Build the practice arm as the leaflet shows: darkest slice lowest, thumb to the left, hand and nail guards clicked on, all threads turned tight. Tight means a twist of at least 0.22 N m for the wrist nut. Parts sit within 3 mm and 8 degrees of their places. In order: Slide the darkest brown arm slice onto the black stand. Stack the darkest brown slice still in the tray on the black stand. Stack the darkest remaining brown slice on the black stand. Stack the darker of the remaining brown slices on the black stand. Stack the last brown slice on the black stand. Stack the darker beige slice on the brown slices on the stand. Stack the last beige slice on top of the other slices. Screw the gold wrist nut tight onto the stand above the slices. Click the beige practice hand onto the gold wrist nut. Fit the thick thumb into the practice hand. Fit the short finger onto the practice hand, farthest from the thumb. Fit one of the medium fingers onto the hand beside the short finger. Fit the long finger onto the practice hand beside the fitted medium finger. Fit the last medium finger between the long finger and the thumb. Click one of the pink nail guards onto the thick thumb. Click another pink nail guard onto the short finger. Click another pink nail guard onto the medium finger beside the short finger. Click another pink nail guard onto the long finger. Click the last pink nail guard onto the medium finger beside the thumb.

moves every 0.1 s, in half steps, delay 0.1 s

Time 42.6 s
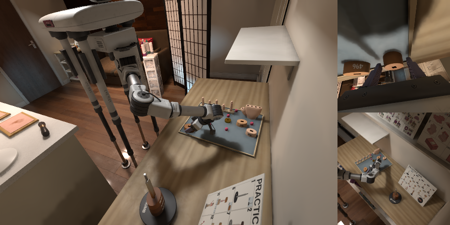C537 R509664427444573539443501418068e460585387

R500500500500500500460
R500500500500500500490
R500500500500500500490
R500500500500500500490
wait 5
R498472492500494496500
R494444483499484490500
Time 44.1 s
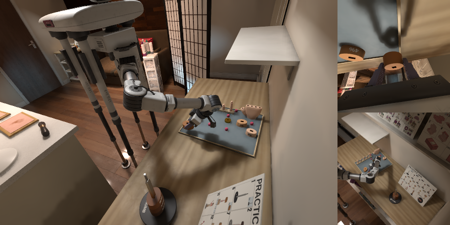C537 R506651420446579530457505410049e454575385

R475444433499464486500e459428494
R473446432498464487500e462428498
R474448431497464486500e458440500
R473450428496464488500
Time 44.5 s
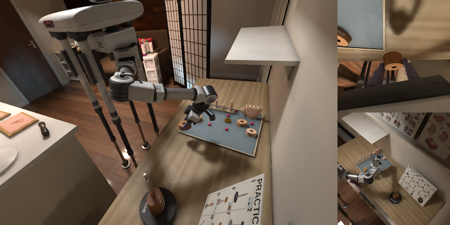C537 R501639407450585516482508402049e446562383

R471452427496464491500
R471454427495462492500
R473456428495462492500
R473456425494462494500
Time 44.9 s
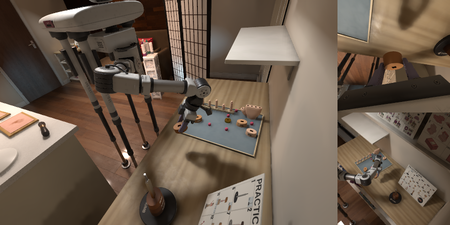C537 R496629391455589501509505401049e435552384

R471456424493462496500
R471456424493462496500
R473458425494464499500
R472458422493464500500
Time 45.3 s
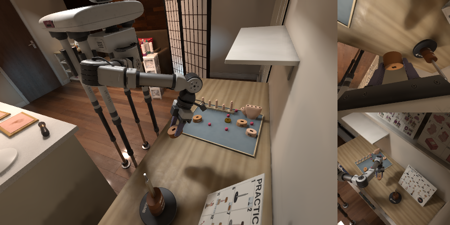C537 R490620376461591485536500407049e425545386

R472462422492462502500e454490510
R470462421491462504500e452492511
R470464421491462504500e457486514
R468462420490464505500e460480516
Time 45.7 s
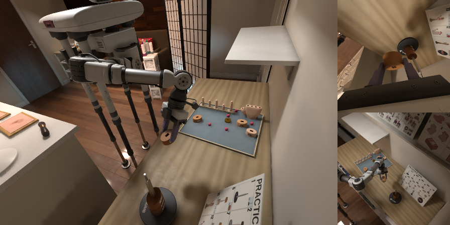C537 R484612359466589470560496420049e415542388

R468466420489464507500e462482517
R469468419488464509500e462498512
R469470419488464509500e463504511
R469472419487464511500e461516507
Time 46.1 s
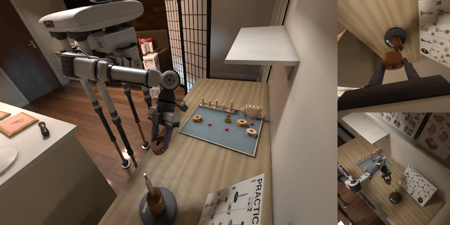C537 R477605342472585455579494439049e407539391

R468476418486466512500e465522504
R468482418487468513500e469520505
R471490424487470513500
R475496436488474512500
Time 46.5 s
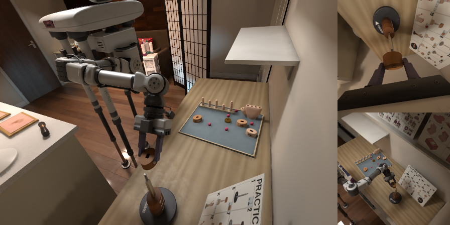C537 R470600325478578442592497461049e400543392

R486500461493484508500
hold
hold
hold
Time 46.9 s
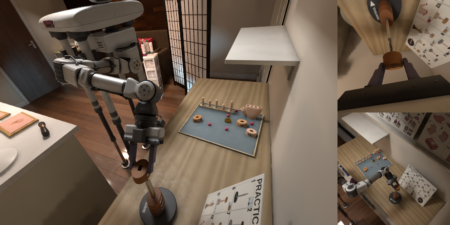C537 R467599316481574435596501473049e398543393

hold
R501510505498500499500
R503520511497500501500
R503526511497500501500
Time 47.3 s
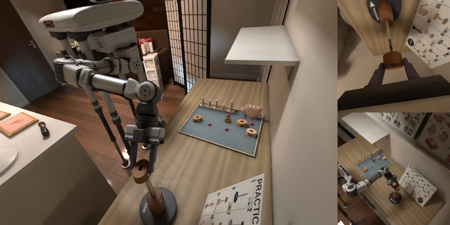C537 R467601317481573435596501473049e397543393

R502528504
R500544500
R500562500
R500582500
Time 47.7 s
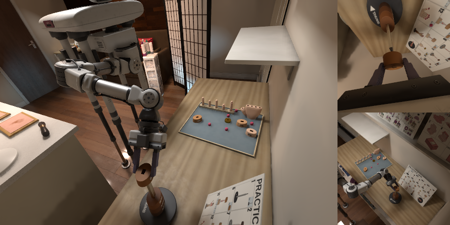C537 R467609318481573434596501473049e398546392

R500598500
R500606500e507560485
R500602500e508564486
R500586500
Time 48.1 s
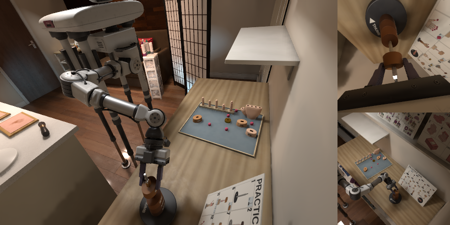C537 R468629318481573434596501473049e399556389

R500562500
R500534500
R500512500
hold
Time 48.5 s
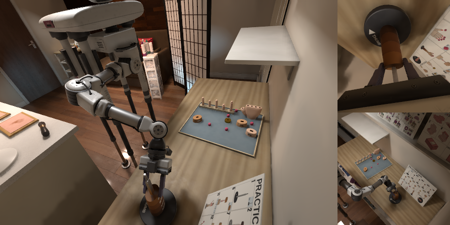C537 R468640318481573434596501473049e400564388

hold
R500504500500500500512
hold
hold
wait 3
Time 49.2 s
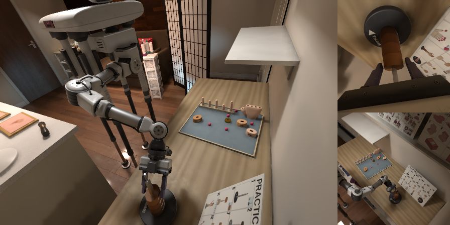C537 R468641318481573434596501473061e400565388

R500498500
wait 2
R506476522
R513454545501502498503
R524452573504510498500
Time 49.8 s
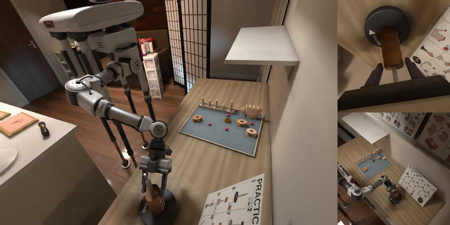C537 R468639319481573434596501473061e400563388

R533466590508518495500
R542484602509522493500e532500489
R545498604508524495500e543516484
R545508604508524495500e551526481
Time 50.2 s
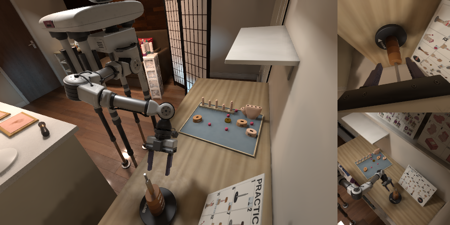C537 R474631337477576439593499463064e403559387

R545514604508524495500e560520482
R547518605505524496500e570492484
R547518605505524496500e589464488
R546518602505524499500e597454493
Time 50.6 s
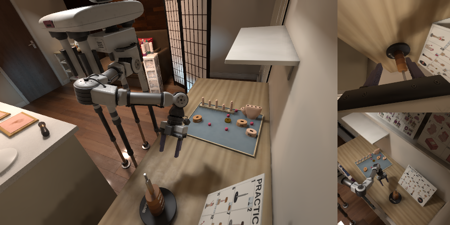C537 R484633358470579447585497448064e415562384

R546520602505524499500e602464498
R546524602505524499500e601478502
R544524601504524498500e598480507
R544524601504524498500e593500509
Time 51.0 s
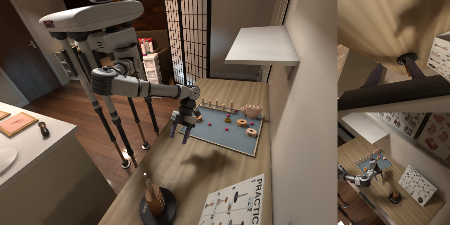C537 R493637380462581455575498434064e435554383

R547524600504524498500e592508513
R547526600504524500500e600512520
R545526599503524502500e593518523
R544526601502524501500e586534524
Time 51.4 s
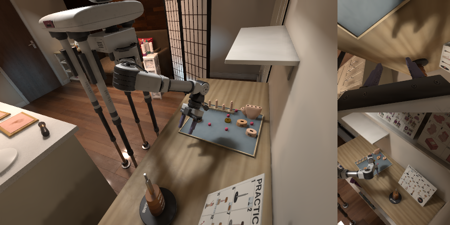C537 R503643401456582463562499422064e456554386

R544528601502524501500e588528532
R547526600502524501500e592516541
R547526600501524503500
R545526599501524503500
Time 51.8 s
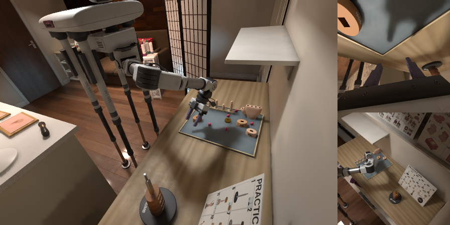C537 R512648422449582472548500412064e475560393

R544526598501522503500
R537520585499520502500
R529516569499516502500
R517508538
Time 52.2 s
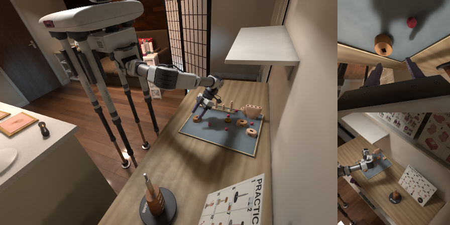C537 R521653442443580481533500406064e490568403

R506504513
hold
hold
R500518496
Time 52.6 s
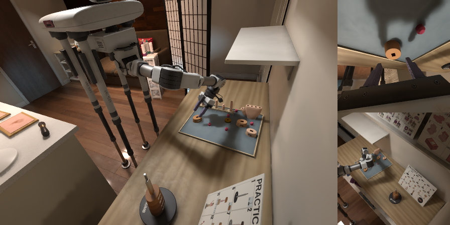C537 R523654447442580482529500404064e493570405

R501538494
R503546495
R501542498
R500526500
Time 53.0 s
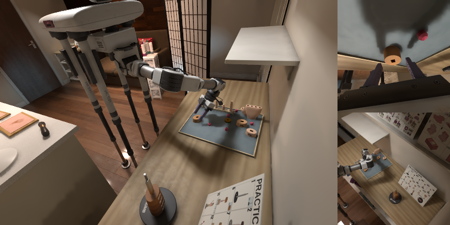C537 R524661446442580483529500404064e494573406

hold
hold
R500500500500500500460
R500500500500500500460
R500500500500500500460
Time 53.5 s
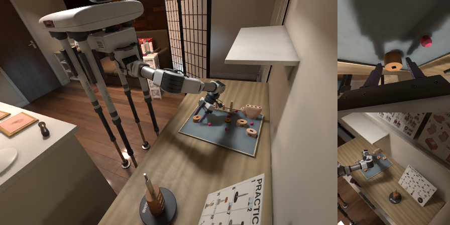C537 R524664446442580482530500404064e495575407

hold
R500500500500500500460
R500500500500500500490
R500500500500500500490
R500500500500500500490
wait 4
R497468493500496500500
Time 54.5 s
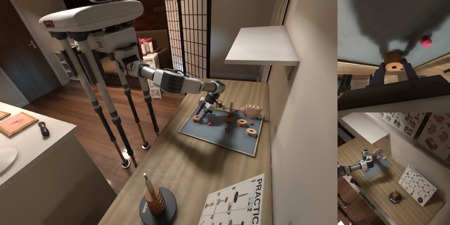C537 R524664446442580482530500404045e495575406

R492436481501490498500
R484418457502484497500
R473420437502482497500
R467424422504482498500
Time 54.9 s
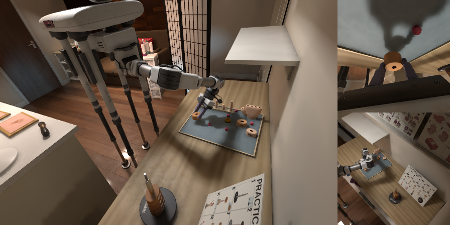C537 R522653442445581479536500407045e490567403

R464430416504480498500
R462436412502480497500
R460440411501480498500
R458442410501480498500
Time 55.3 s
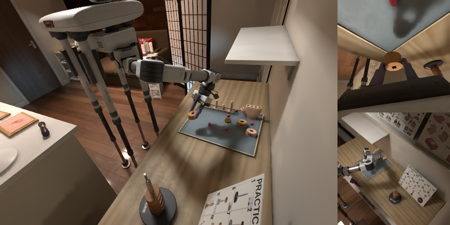C537 R515638425451583474549501413045e475553394

R459446408501478498500
R459448405499478497500
R459450405498480499500
R459450405500480500500
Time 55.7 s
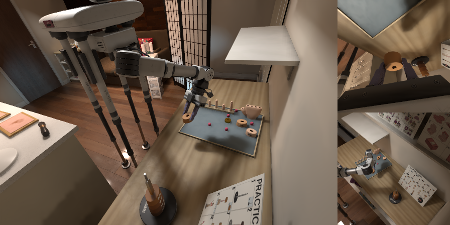C537 R506627405457584468562501421045e456542389

R457452404500480500500e409468499
R458454403498478499500e405492495
R456458402498478499500e405506495
R456460402497480501500e415498502
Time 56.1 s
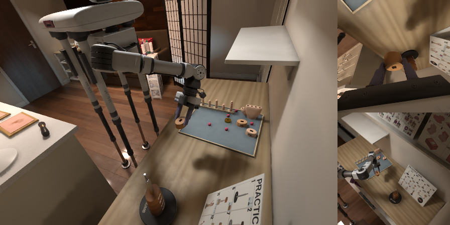C537 R497617385463585462573500432045e436536389

R456460402497480501500e422492509
R457460400497480501500e421510507
R456462399497480501500e426516507
R454468398497480501500
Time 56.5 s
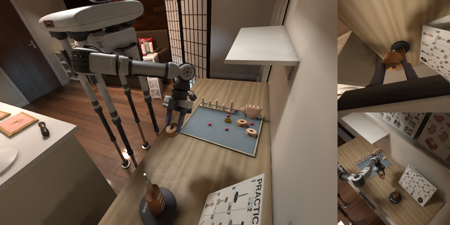C537 R488608365470584456582500443045e418537389

R456468399496478502500e440512511
R456470399495478501500e443530506
R454474398495480501500e451524508
R455480396495480501500e459514510
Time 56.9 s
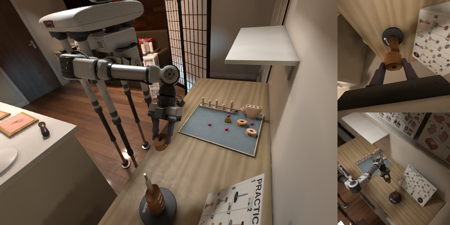C537 R479602343476583450590500456045e405541391

R456486399495480504500
R460494411495482504500
R469500430496486502500
R484502460497492501500
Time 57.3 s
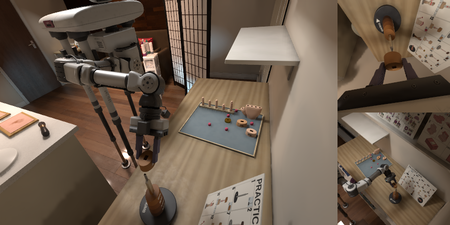C537 R469599322482581445595501469045e399543393

hold
R500500500
hold
R500502500
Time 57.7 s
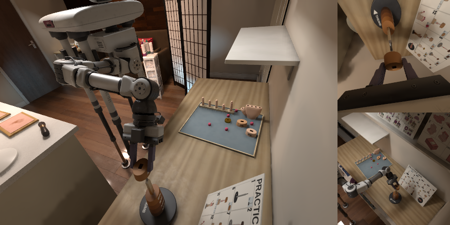C537 R467599317483581443596501472045e397544393

R502514504498498499500
R503526507
R501528505
R501526503498500499500
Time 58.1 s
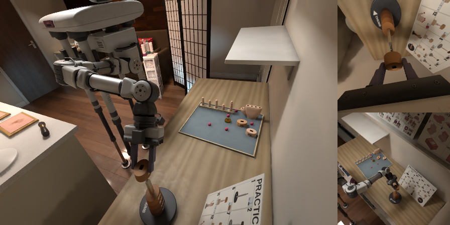C537 R467602318484580442596500473045e397545393

R500532500
R500544500
R500564500
R501580498
